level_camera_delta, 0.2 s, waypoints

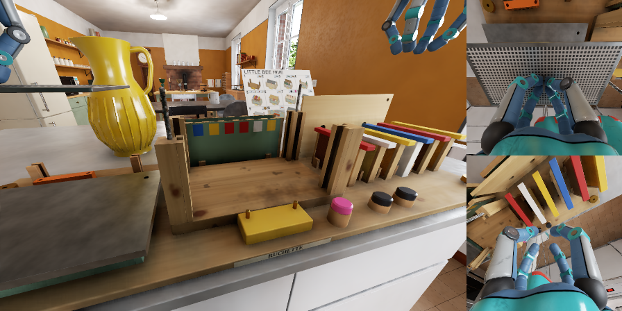R 301 -55 327, 0 100 0, 49 0 -87, 30, tips 0 -22 123, 21 0 123, 0 22 123, -21 0 123. L -242 -9 178, 0 100 1, 49 -1 87, 4, tips 0 8 123, 9 0 123, 0 -9 123, -8 0 123. Base. Head -17 24. Camera 209, 0 41 91, 100 0 0

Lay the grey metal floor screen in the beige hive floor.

R501500501500500500500t500500500i500500500m500500500r500500500 L545480523499501500496t500489493i484500490m500516490r515500491 B500500500 E501500
